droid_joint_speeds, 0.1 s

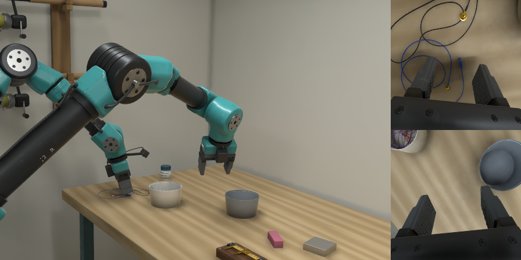R joints -4 41 73 1 53 -57, 758 -238 166, 22 36 -90, 85 -53 0, 70. L joints -12 46 98 -32 29 7, 705 125 31, 23 -13 -96, -50 -87 0, 57. Camera -269 -1138 521, 71 68 -17, 69 -72 3

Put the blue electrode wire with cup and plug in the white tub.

[0.01, 0.02, -0.03, 0.00, 0.01, 0.00, 0.26, 0.00, 0.00, 0.01, -0.01, -0.01, 0.01, 0.39]
